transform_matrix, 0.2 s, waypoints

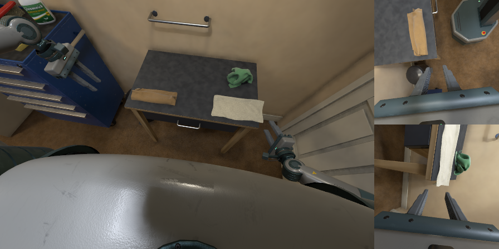R 471 -384 786, 90 6 -43, 43 0 90, 53. L 480 504 962, 8 -25 -97, -100 0 -8, 39. Base. Camera 112 10 1472, 41 6 -91, 15 -99 0
right matrix: -0.052 0.429 0.902 0.471 0.998 0.002 0.056 -0.384 0.022 0.903 -0.428 0.786; gripper: 0.053
left matrix: -0.019 -0.997 0.076 0.480 -0.968 0.000 -0.249 0.504 0.248 -0.078 -0.965 0.962; gripper: 0.039
base: 0.000 0.000 0.000

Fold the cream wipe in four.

right matrix: -0.007 0.175 0.985 0.464 1.000 -0.004 0.008 -0.372 0.006 0.985 -0.175 0.768; gripper: 0.060
